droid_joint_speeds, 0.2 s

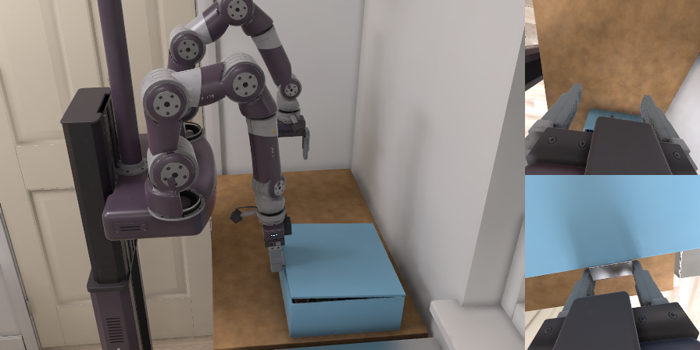R joints -9 0 70 105 -33 2 42, 293 -158 132, 7 0 -100, 0 -100 0, 60. L joints 4 12 30 113 0 25 86, 374 210 235, 1 0 -100, 100 0 1, 93. Torso joints 876. Base. Camera 168 -1273 1009, 7 87 -49, 100 -9 -1

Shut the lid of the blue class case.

[0.03, 0.20, -0.03, -0.08, -0.01, -0.05, -0.05, 0.40, 0.00, -0.01, 0.00, 0.00, 0.00, 0.00, 0.01, 0.01, 0.000, 0.000, 0.000, 0.00]
